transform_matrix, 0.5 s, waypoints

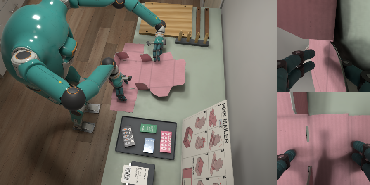R 477 -127 21, 27 -2 -96, 2 -100 3, 100, tips 0 -59 145, 12 58 147, -12 58 147. L 643 104 43, 6 -95 -31, 28 32 -91, 29, tips 0 23 146, 12 -23 147, -12 -23 146. Base. Camera 692 -753 1095, -11 50 -86, 99 16 -3
right matrix: 0.962 0.022 0.272 0.477 0.029 -0.999 -0.022 -0.127 0.271 0.029 -0.962 0.021; gripper: 0.100; thumb: 0.000 -0.059 0.145; index: 0.012 0.058 0.147; middle: -0.012 0.058 0.147
left matrix: -0.958 0.279 0.064 0.643 0.030 0.319 -0.947 0.104 -0.285 -0.906 -0.314 0.043; gripper: 0.029; thumb: 0.000 0.023 0.146; index: 0.012 -0.023 0.147; middle: -0.012 -0.023 0.146
base: 0.000 0.000 0.000

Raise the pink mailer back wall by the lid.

right matrix: 0.964 0.022 0.263 0.476 0.027 -1.000 -0.013 -0.128 0.263 0.020 -0.965 0.010; gripper: 0.085; thumb: 0.000 -0.051 0.147; middle: -0.012 0.040 0.149
left matrix: -0.960 0.273 0.055 0.642 0.029 0.296 -0.955 0.102 -0.277 -0.915 -0.292 0.037; gripper: 0.017; thumb: 0.000 0.016 0.146; index: 0.012 -0.016 0.147; middle: -0.012 -0.017 0.147
